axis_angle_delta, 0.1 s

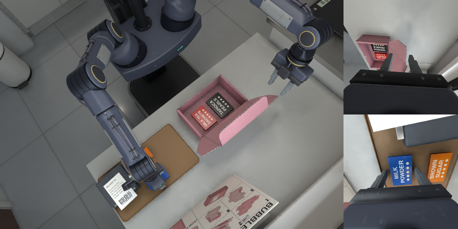R 582 -384 21, -1 0 -100, -100 0 1, 76. L 649 135 218, 0 -31 -95, 100 0 0, 44. Base. Camera 821 -306 1051, -37 12 -92, 61 78 -14

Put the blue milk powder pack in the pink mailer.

right position: 0.0 0.0 -0.2; rotation: -0.15 -0.93 0.33 0.1; gripper: 7.1
left position: 0.0 0.0 0.0
